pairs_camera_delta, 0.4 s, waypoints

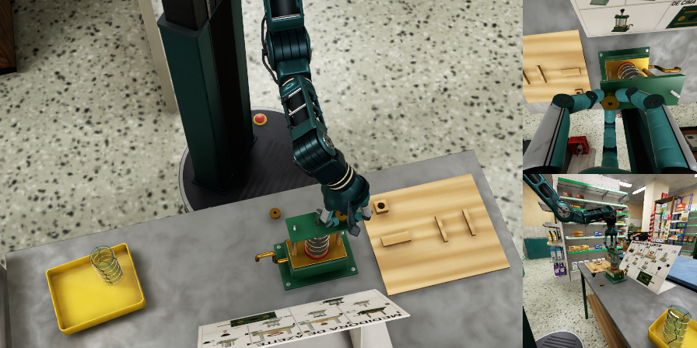R 173 89 1591, 4 48 88, -92 -32 21, 22, tips 0 -19 152, 16 9 152, -18 10 152. Base. Camera 1668, -4 -48 -88

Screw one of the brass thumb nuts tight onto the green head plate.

position x=+0 y=-1 z=-1 rotation rx=-1.6 ry=-16.3 rz=-29.3 grip=+4 thumb thumb_x=+0 thumb_y=-2 thumb_z=+0 index index_x=+1 index_y=+0 index_z=+0 middle middle_x=-1 middle_y=+1 middle_z=+0 | base forward=+0 left=+0 turn_left=+0.0
